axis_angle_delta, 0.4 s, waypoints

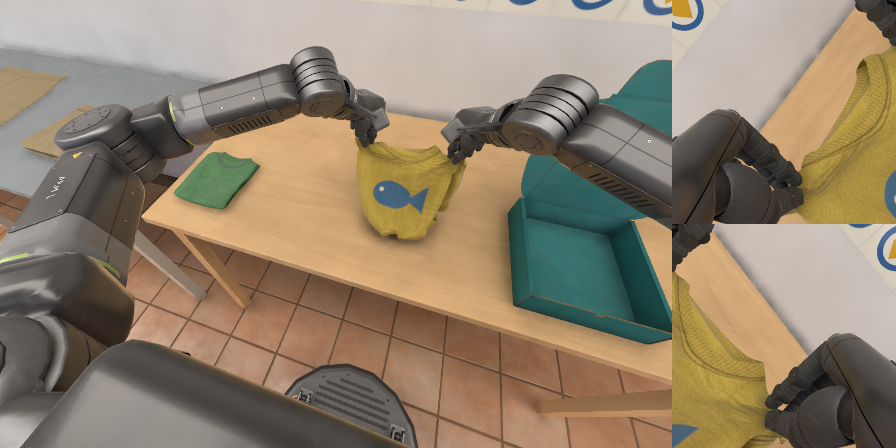R 578 -67 212, 22 1 -98, 90 39 20, 0, tips 16 38 125, 22 51 126, 1 49 127, -13 47 121, -28 49 110. L 578 120 210, 22 -1 -98, -90 39 -20, 0, tips 16 -37 125, 22 -51 126, 6 -48 126, -13 -47 122, -28 -49 109. Base. Head 18 51. Camera 88 25 566, 56 20 -80, 32 -95 -2

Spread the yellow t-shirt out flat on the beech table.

right position: -0.7 0.0 5.0; rotation: -0.21 -0.93 -0.30 2.9; gripper: 0.0; thumb: 0.3 3.4 -1.7; index: -0.3 -1.9 -0.9; middle: 0.3 -1.1 -0.6; ring: 0.0 0.0 0.0; little: 0.0 0.0 0.0
left position: -0.7 -0.1 5.0; rotation: 0.11 -0.97 0.19 2.4; gripper: 0.0; thumb: 0.3 -3.4 -1.6; index: -0.3 2.0 -0.9; middle: 0.0 1.0 -0.6; ring: 0.0 -0.1 0.0; little: 0.0 -0.1 0.0
base: 0.0 0.0 0.0
